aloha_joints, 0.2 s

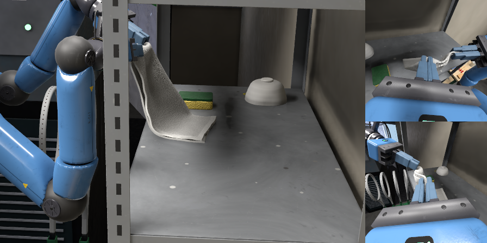R joints 64 49 130 85 -99 164, 434 -444 1580, 92 35 -16, 38 -89 25, 7. L joints -44 69 80 32 -86 163, 512 -370 1583, 18 -91 -37, -98 -19 0, 4. Torso joints 843. Camera -360 -1473 1885, 64 69 -34, 74 -67 2
[-0.773, 1.210, 1.391, 0.556, -1.497, 2.845, 0.04, 1.120, 0.860, 2.268, 1.481, -1.728, 2.867, 0.08, 0.843]

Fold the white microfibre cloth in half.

[-0.763, 1.203, 1.325, 0.552, -1.480, 2.800, 0.00, 1.089, 0.821, 2.240, 1.431, -1.763, 2.873, 0.00, 0.843]
